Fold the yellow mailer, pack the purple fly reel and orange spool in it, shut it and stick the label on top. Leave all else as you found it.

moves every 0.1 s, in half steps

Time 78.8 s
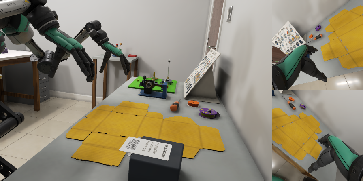C515 R453535417500600500600500496096t515488623i521606624m504606625r487607622l472604602e412504335 L477548510499600500400499504096t515512623i521394624m504394625r487393622l472396602e390546540

hold
B499503498
B498511492
B496523484
B494533476
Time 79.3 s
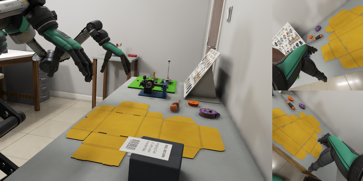C515 R451535419500600500600501493096t515488623i521606624m504606625r487607622l472604602e409504338 L479547512499600501400499507096t515512623i521394624m504394625r487393622l472396602e391546544

B493542471
B492547467
B492549465
B492547465
B493544468
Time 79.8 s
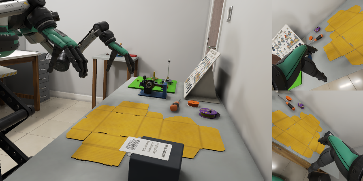C515 R445535433500600500598500481096t515488623i521606624m504606625r487607622l472604602e394504356 L484548521499600500402499519096t515512623i521394624m504394625r487393622l472396602e401546562

B494538473
B495529479
B496518487
hold
hold
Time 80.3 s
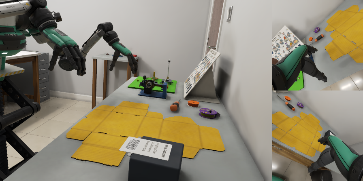C515 R443535439500600500597500476096t515488623i521606624m504606625r487607622l472604602e386504367 L486548525499600500403499525096t515512623i521394624m504394625r487393622l472396602e407546572

hold
hold
hold
hold
hold
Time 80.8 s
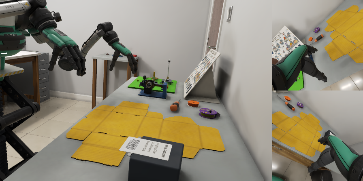C515 R443535438500600500597500476096t515488623i521606624m504606625r487607622l472604602e386504366 L486548525499600500403499525096t515512623i521394624m504394625r487393622l472396602e407546572

hold
hold
Lt500504499i500495498m500498499
Lt498512494i500491495m500491495r500495497l500498499
Lt501519489i500480487m500483489r500487492l499491494
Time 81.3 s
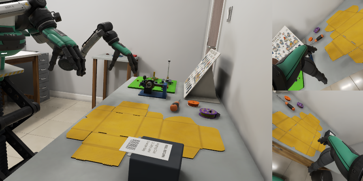C515 R443535438500600500597500476096t515488623i521606624m504606625r487607622l472604602e386504366 L486548525499600500403499525096t514519620i521389622m504389623r487391620l472395602e407546572

Lt502519487i500480485m500481487r500483489l499487490
Lt500514488m500488490r500482487l498482483
Lt502507493i500493492m500491492r500489491
Lt499503497i500497497r500493494
Lt499501499r500497497l499497496
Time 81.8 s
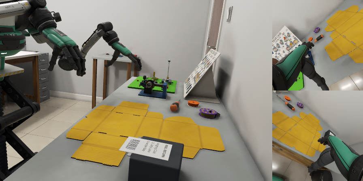C515 R443535438500600500597500476096t515488623i521606624m504606625r487607622l472604602e386504366 L486548524499600500403499525096t516536607i521370607m504370608r487371606l470376585e407546572

Lt499500499
Rt500496499i500505498m500502499r500501500
Rt500488495i500514493m500509495r500506497l500502498
Rt499481489i500518489m500513491r500514492l499509494
Rt499481486i500516488m500521485r500516489l499513490
Rt501486488i500515487m500515488r500517487l497519483
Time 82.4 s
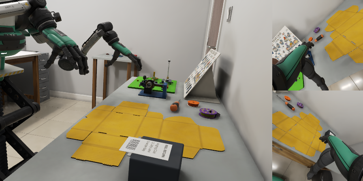C515 R443535438500600500597500476096t514470614i521621617m504619617r487619615l471611598e386504366 L486548524499600500403499525096t515536606i521370607m504370608r487369605l470376585e407546572

Rt502493492m500511491l498514486
Rt500497497r500507493
Rt500499499r500503497l500503496
R506504498500498500500t499500500i500498501r500501500l500500499 L502502493i500501500r500501501l500499499
R534524487499494498500t500503502i500496502m500499501r500500501 L512514461499504498500t500497503i500503502m500501501
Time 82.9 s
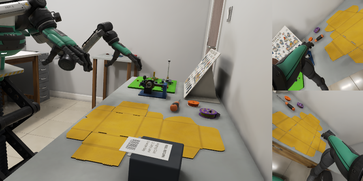C515 R443535438500600500597500476096t515464607i521630607m504630608r487630605l470624585e386504366 L486548524499600500403499525096t515536606i521370607m504370608r487370605l470376585e407546572

R564546477500490497500i500497502m500497503r500498502l500499501 L521528429499510496500i500503503m500503503r500502502l500501501
R579558470500486497500t500504503i500498501m500498501 L528534413499512496500t500495504i500503502m500502501r500502502
R581558468500486494500t500510506i500495503m500497501r500497502l500500501 L527536411499510496500t500489507i500506504m500504502r500503503l501502503
R579556470500486494500t500501501i500501499m501500500 L526534413497510497500t500499501i500501500m501500500
R579556472500486494500t500505504i500498502m500498502r500497503l500500501e504514507 L526534413497510497500t500496502i500504502m500502501r500503503l501502502
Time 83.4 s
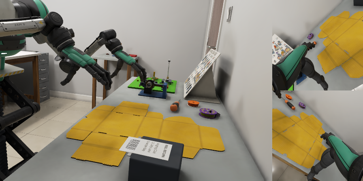C515 R462549431502600500599498488096t515472612i521624611m504627610r487627607l470621588e384509366 L493556503501600499406502533096t515528613i521376611m504373610r487373608l470378587e413548561

R579558472500486494500t500496499i500501500m500500502e509512511 L527534414498510494500t500504498i500500501m500501502
R580556471500486494500t500500502i500498503m500496504r500497503l501498502e513514512 L527534414498512494500t500501500i500499500m499500500r500503502l500501501
R578556471500486494500t500501501i500500501m500499500 L527536414499512496500t500491505i500504502m500502501
R575556473500488494500t500509505i500496503m500497501r500497502l500499501 L525536418497510497500t500498502i500502503m500504504r500502501l500499500
R564556477500490494500t500501500i500497502m500498502 L521536432496508495500t500497502i500502502m500501501
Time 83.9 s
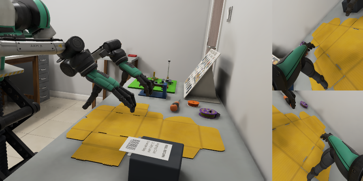C515 R483564424505600500600495500096t515473614i521624612m504625612r487624611l472618592e389513371 L500566481504600498410505543096t515525615i521379613m504375612r487376611l471382591e419549547

R551554483499492496500t500504502i500495502m500498501l500501499 L516538447497506497500t500490505i500506503m500504501r500501501
R532552488499494496500t500514506i500490504m500495502 L508542467t500502499i500501500m500499500
R519550494t500498499i500500501m500500501 L506544482500502497500t500496503i500506503m500503502
R509548498t500506503i500497502m500497502 L503546495t500508496i500497499m500499501
R503544500t500490495i500506498m500501501 L502542499499500498500t499500500i500500501m500501500
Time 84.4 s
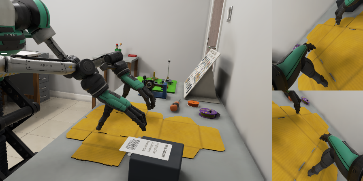C515 R491578421507600500600493505096t515478617i521619616m504622615r487623612l472618592e391519375 L503577472506600497411507546096t515523617i521383616m504378614r488377612l471381590e418550541

R500526500 L498526501t500489504i500505502m500504501
L500508500t500503498i500498499m500500501
R500500500
R498500501 Lm500498500
L498500501
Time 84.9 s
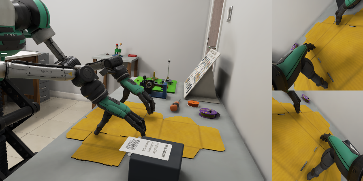C515 R491582421507600500600493505096t515472614i521622614m504622615r487623612l472618592e391520376 L503581472506600497411507545096t514527614i521379614m504378615r488377612l471381590e417551541

R500500503 L497502503
R498504504 L498504504
R498506504 L500504503
L500506500
R500504500 L500506500
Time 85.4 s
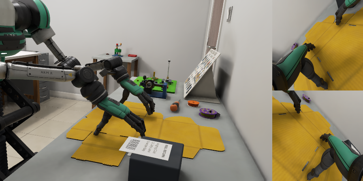C515 R491582422507600500600493505096t515472614i521622614m504622615r487623612l472618592e391521376 L502582473506600497411507545096t514527614i521379614m504378615r488377612l471381590e417551542

R502506499 L500506500
R500506500 L500504500
R497506500 L497506500
R490506501 L493506501500502500500
R480506504 L484506503
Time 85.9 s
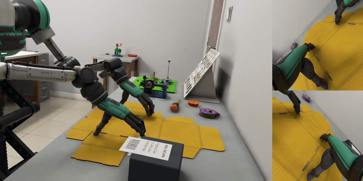C515 R490583422507600500600493505096t515472614i521622614m504622615r487623612l472618592e391521376 L502583473506600497411507546096t514527614i521379614m504378615r488377612l471381590e416552542

R462506508500502500500t501499500 L467506507500502500500
R447508511500504500500 L454506510500502500500t501502499
R437508512 L442506512500504500500
R432508513500504497500t501499499 L439508512t502502499
R434510514500504497500 L442508512500504500500
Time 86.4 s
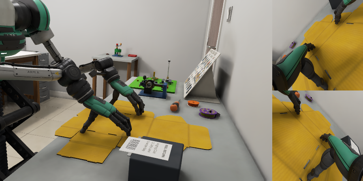C515 R478583425507600500600493502096t515471613i521622614m504622615r487623612l472618592e384522371 L490584475506600497412507548096t514529613i521379614m504378615r488377612l471381590e409555548

R442510512500504500500t501500500 L449508511t502500500
R457510508 L462508508499502498500
R471510506t502501501 L475508505
R484508503 L487508503t502499501
R493508501t502501501
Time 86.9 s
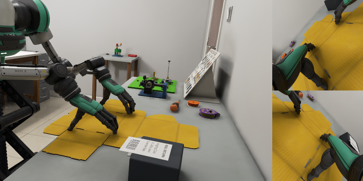C515 R468583427506600500600494501096t514471613i521622614m504622615r487623612l472618592e379523369 L482584477506600497413506550096t514529613i521379614m504378615r488377612l471381590e404557553

Rt502501500
L497508500499500498500
R497502500t501503502i500497502m500497502r500497502l500498501 L497500500t501496502i500503502m500503502r500503502l500501501
R497474500t501504502m500499501 L498466501t501495502i500502501m500501500l500503503
R497444500500502494500t501511505i500493503m500497501r500495504l500497503 L501432502496498501500t501487506i500507503m500504501r500505504l501505505
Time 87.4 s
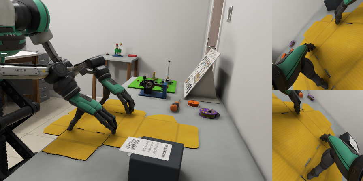C515 R468581427505600500600495501096t515474615i521620616m504620617r488620613l472615594e378523368 L482582477505600497413506550096t515526615i521381615m504380616r488379613l471382591e405556553

R496434501499504490500t501522508i500488505m500494502 L508424506491492505500t501476509i500512505m500506502
R493448504498506488500t501522508i500488505m500493502r500495503l499498501 L515442511485486510500t501476508i500512505m500507503r500504503l500504503
R491470505497510484500t500493498i500503500m500500502r500497502l500498502 L521462516482482516500t500506498i500499501m500501503r500504502l500503503
R491482505496514480500t499488497i500504500m500499503r500494503l500495503e490504498 L526470518480480520500t499514496i500495500m500500503r500506503l500505504
R488490505496514477500t499488497i500503501m500499503 L527474519478480521500t499514496i500496500m500501503
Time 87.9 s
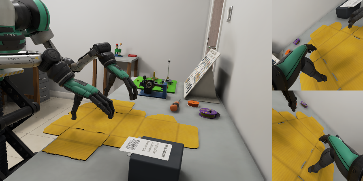C515 R466570427518598497598482494096t516483620i521614619m504617619r488614617l472611597e376521366 L486567480495599484407502538096t516515620i521387619m504384619r488386617l472388597e409555550

R488490505495514475500t500498500i500496503m500495503r500495503l500495504 L526474518478480521500t500503499i500503502m500505503r500504503l500504503
R487492506496514477500t500503502i500493504m500494503r500496502 L524476519480480520500t500498501i500506503m500506503r500504502l500504502
R490490506496514477500t500506503i500492504m500494503r500496502l500496503 L526476518479480518500t500496503i500505503m500505503r500504503l500505503
R490492506496514477500t500507503m500495503r500496502 L527476519479480518500i500504503m500505503r500505502
R490492506496514477500t500507503i500494502m500495502r500496501l500496503 L527476519480478520500t500495502i500504502m500505502r500505501l500502502
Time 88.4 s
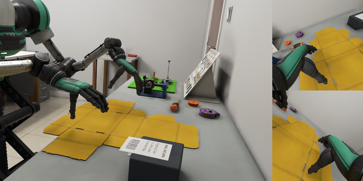C515 R464567428538592491590461482096t515486622i521606624m504609624r488607621l472605602e373526367 L492561484483591463403490521096t515516621i521391623m504391624r488392621l472396602e413553546

R488492508496514477500t500505502m500495501r500496501 L524476519480478520500t500493502i500505502m500505501r500505500
R488494508495512475500t500504501m500495500r500495500 L523476517480480520500t500494502i500505502m500505501r500505500l500501501
R484496509495508475500t500505501i500497500m500494500r500496500l500498501 L524478519480480520500t500497501i500503501m500505500l500502501
R479496510496506477500t500511503i500492502m500496501r500494500l500497501e494514505 L526478518478480521500t500496501i500505501m500505500r500505500l500502501
R474498509496502477500t500524503i500485502m500493501 L524484516478480521500t500494501m500505500
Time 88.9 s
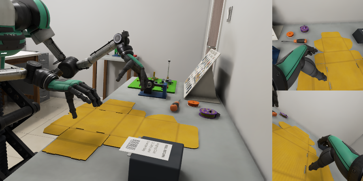C515 R461565430556581483578442476091t515494625i521600625m504601625r488600622l472598605e372531370 L498554488475578443404474505095t515509624i521400626m504399625r488400622l472398604e417551543

R469500510495498475500t500504500i500496500m500495500r500496500l500497501 L526490515479478518500t500493500i500504499m500505500r500505500l500504502
R465504511493492477500t500497498r500496500 L527498514479478518500t500494500i500502498m500505500r500504500l500505502
R463506513493490477500t500491498i500502499m500496500r500495500l499499500 L529506512480480520500t500492501i500497499m500502500r500502500l500505503
R462506514495488475500t500498499i500498499m500496500l499501500 L530512511480480520500t500477501i500506501m500508500r500504500l500505503
R461508512495488475500t500503500m500495500r500495500l499499500 L532518510480480520500t500495500i500504500m500505500r500505500l500495498
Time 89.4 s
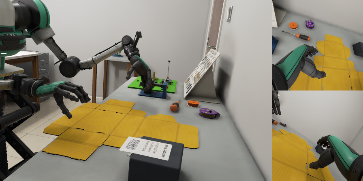C515 R453565433573566484564425483079t515499625i521593626m504594625r488593622l473591609e365534369 L506554490475561425410457494076t515496625i521403626m504405625r488405621l472404606e420550539

R461506512494488474500i500497500m500495500r500496500 L531522508480480520500t500500499i500507499m500505500r500505500l500499499e507494502
R461508512492488475500t500503500i500495500m500495500r500495500l500497501 L531520508480478520500t500501499i500499499m500503500r500504500l500502501e508492512
R459510514493486477500t500503500i500495500m500496500r500496500 L531522508480478520500t501482498i500506500m500507499r500504500l500510504
R456512513495486478500i500495500m500495500r500495500l500495501e486498496 L531522508479478518500t500496500i500503500m500505500r500505500l500501500
R451516513496482483500t500503500i500496500m500496500r500496500l500496500 L529522507479480518500m500505500r500505500l501502501
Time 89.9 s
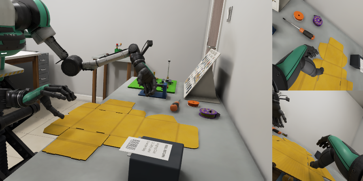C515 R442566437587548490547412494067t515504625i521586625m504587625r488587622l472588609e360535368 L514559492482541411422439488053t516482624i521413626m504415625r488413621l472409608e422548539

R447520511496480485500t500506500i500495500m500495500r500495500l500496500 L531520505480480520500t499505501i500503500m500505501r499505500l500505501e510492499
R438526511495478488500t500503500i500499500m500499500r500496500l500497500 L531522508480478520500t500501500r499505500l500511502
R435530510497474490500t500510500i500494500m500497500r500494500l500495500 L531522508480478520500t500497500i500507500m500505500r500505500l500508501
R444536511496472493500t500500499i500497500m500497500r500498500l500498500 L527520501478478521500i500503500r500504500l500505500e509490498
R456540513495474494500t500505500i500495500m500495500r500495500l500496500 L522520495478480521500t500497500i500505500m500505500r500505500l500504500e505494503
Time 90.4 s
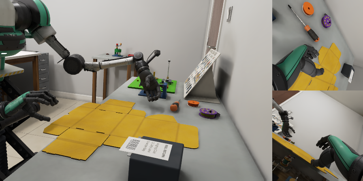C515 R427573441592538508537408506053t515512625i521580625m504582625r488580622l472581609e354532366 L523564493494521402437424488051t515486625i521418626m504421625r487420621l472417609e425545538

R480542517495474494500t500504500i500495500m500495500l500496500 L515520490480478520500t500497500i500505500r500504500l500505500e499500498
R500544521495472494500t500508500m500495500r500495500 L510518481480478520500t500496500m500505500r500505500l500505500e493506495
R518546521495472494500t500504500i500495500m499495500r500495500l500496500 L505516475479480518500t500496500i500505500m500504500r500504500l500505500e490510498
R524546522496476495500t500504500m499495500l500497500 L502516475481482518500t500496500i500505500e489512499
R519526513497486497500i500499500m500499500 L500510484489488512500t500492499i500506499m500502500e492508499
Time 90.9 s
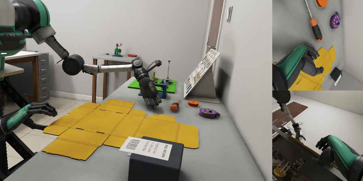C515 R427584447590533528529406519041t515517625i521574625m504574625r488573622l472576609e358535368 L526568488510503401454412493039t515481625i521425626m504427625r487426621l472424609e423547538

R507508505t500513498i500494499m500497499 Lt501481496i500511498m500505499
Rt499502500i500499500m500499500 Lt500497500i500503500m500501500
Rt500508498i500495499m500497499 Lt500505501i501498501m500499500
R503498500t500499501i501500501m500498501r499498500l500498500
R514498504500504500500t500502500i500499500m501500500
